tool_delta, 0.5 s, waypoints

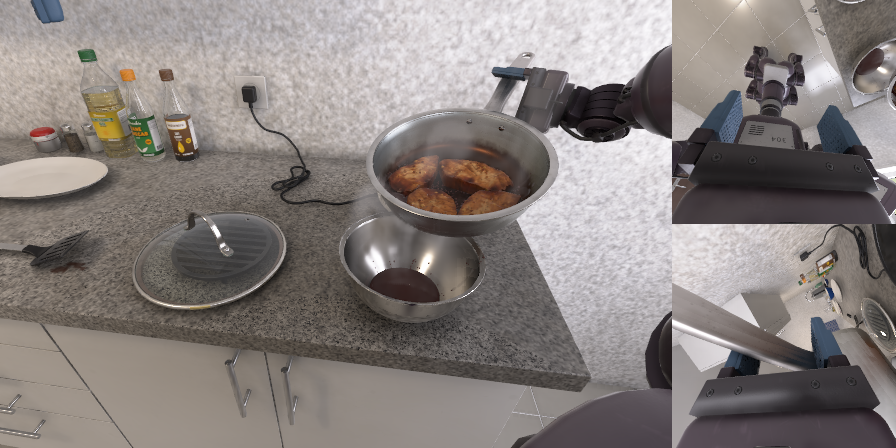R 281 176 647, -81 -1 58, -21 93 -29, 62. L -197 9 189, 0 100 0, 80 0 60, 94. Camera 1342, 0 58 82, 100 0 0

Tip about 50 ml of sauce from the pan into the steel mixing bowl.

R497497500500500508491 L499499499500500500500
